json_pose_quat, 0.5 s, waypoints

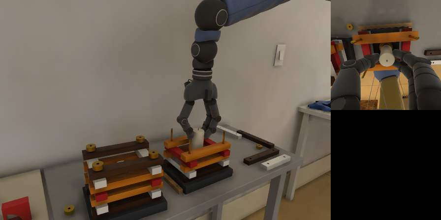R 645 -224 155, 1 0 -100, -41 -91 0, 30, tips 0 -27 176, 15 27 178, -15 26 178. Base. Camera 261 379 456, 63 -72 -31, -75 -66 2
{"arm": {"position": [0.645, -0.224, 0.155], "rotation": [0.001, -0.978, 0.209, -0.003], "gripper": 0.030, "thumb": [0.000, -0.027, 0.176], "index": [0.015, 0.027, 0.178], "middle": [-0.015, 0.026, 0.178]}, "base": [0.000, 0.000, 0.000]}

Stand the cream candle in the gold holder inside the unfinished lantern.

{"arm": {"position": [0.645, -0.224, 0.146], "rotation": [0.002, -0.978, 0.208, -0.004], "gripper": 0.015, "thumb": [0.000, -0.017, 0.173], "index": [0.015, 0.020, 0.176], "middle": [-0.015, 0.018, 0.176]}}
